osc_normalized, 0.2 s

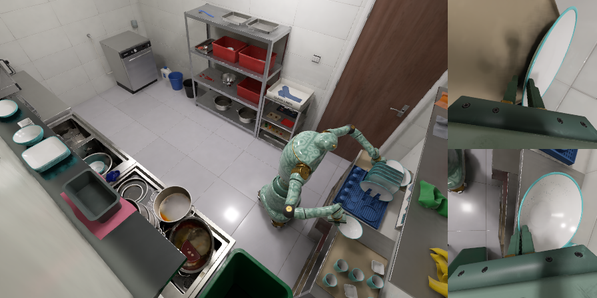R 479 -350 986, 35 19 -92, 85 34 40, 2. L 637 524 849, 71 13 -69, 68 13 72, 20. Base. Camera 214 -1317 2499, -40 50 -76, 78 63 1

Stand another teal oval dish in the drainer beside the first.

[0.000, 0.000, 0.000, 0.000, 0.000, 0.000, 1.00, 0.001, -0.005, -0.002, 0.000, 0.000, 0.000, 0.65, 0.000, 0.000, 0.000]
